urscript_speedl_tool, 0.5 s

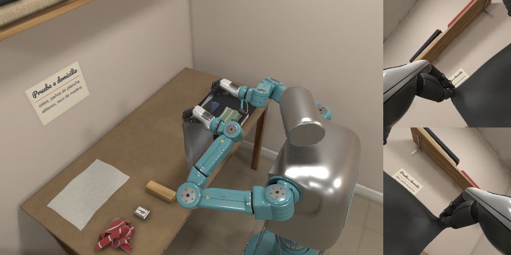R 54 775 1073, -66 62 43, -52 -79 34, 0, tips 14 38 126, 21 51 126, 3 49 125. L -59 776 898, -66 62 43, 52 78 -34, 0, tips 16 -41 125, 23 -51 126, 4 -49 125. Base. Camera 2006, -4 68 74, 100 6 0

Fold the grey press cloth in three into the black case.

speedl(in_tool([0.000, 0.000, 0.000, 0.00, 0.00, 0.00]), a=5) # right
rq_move(255) # right
set_thumb([0.000, 0.000, 0.000]) # right
set_index([0.000, 0.000, 0.000]) # right
set_middle([0.000, 0.000, 0.000]) # right
speedl(in_tool([0.000, 0.000, 0.000, 0.00, 0.00, 0.00]), a=5) # left
rq_move(255) # left
set_thumb([0.000, 0.000, 0.000]) # left
set_index([0.000, 0.000, 0.000]) # left
set_middle([0.000, 0.000, 0.000]) # left
set_base([0.000, 0.000, 0.000])
